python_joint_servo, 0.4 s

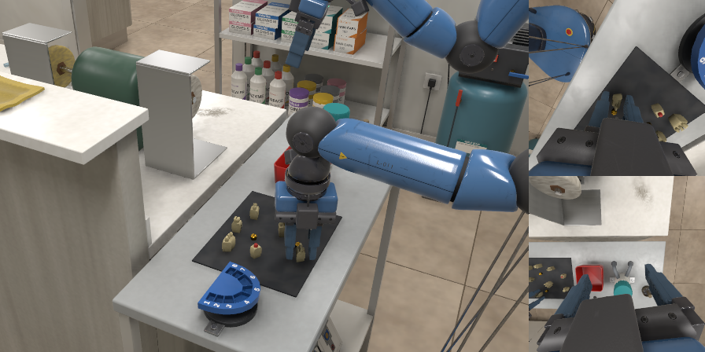R joints 1 18 109 0 -113 -1, 558 -222 232, 25 0 -97, 0 -100 0, 94. L joints -10 5 89 0 -95 115, 465 149 25, 0 0 -100, 96 27 0, 27. Torso joints 833. Base. Camera 364 870 632, 19 -82 -54, -97 -25 4
right.servo_j([0.015, 0.318, 1.911, 0.002, -1.977, -0.015])
right.gripper.move(0.094)
left.servo_j([-0.170, 0.093, 1.562, 0.003, -1.653, 2.010])
left.gripper.move(0.027)
torso.move(0.833)
base.move(0.000, 0.000, 0.000)

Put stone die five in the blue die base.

left.servo_j([-0.169, 0.093, 1.561, 0.003, -1.652, 2.009])
left.gripper.move(0.008)
